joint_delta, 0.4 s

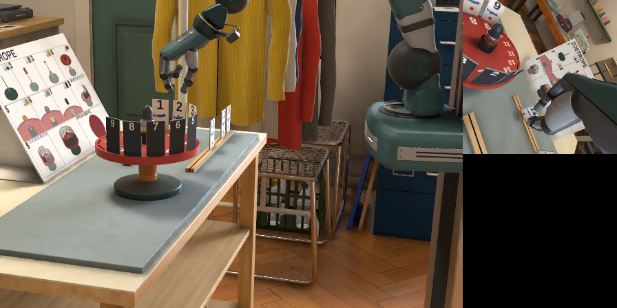R joints 0 11 117 13 -18, 579 1 192, 5 -18 -98, 97 24 0, 5, tips 15 33 124, 16 61 125, 6 44 74. Torso joints 600. Camera 363 1689 541, 5 -96 -28, -100 -6 2

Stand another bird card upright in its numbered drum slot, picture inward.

R612492560449478499t500500500i499500500m500500500
